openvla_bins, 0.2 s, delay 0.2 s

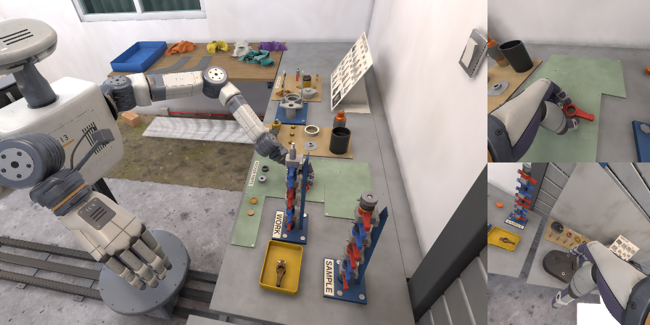R -183 158 491, 9 74 67, 87 27 -41, 96, tips 15 -12 123, 21 106 124, 4 106 125, -13 107 122, -28 104 102. L 238 84 1095, 27 93 23, -91 33 -24, 21, tips 15 -21 124, 15 -70 126, 6 -44 74, -10 -40 66, -21 -39 60. Camera 833, -9 -74 -67

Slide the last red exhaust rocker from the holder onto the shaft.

128 128 128 128 128 128 255 128 128 128 128 128 128 128 128 128 128 128 128 128 128 128 128 128 128 128 128 128 32 128 127 128 128 128 128 128 128 128 128 128 128 128 128 128
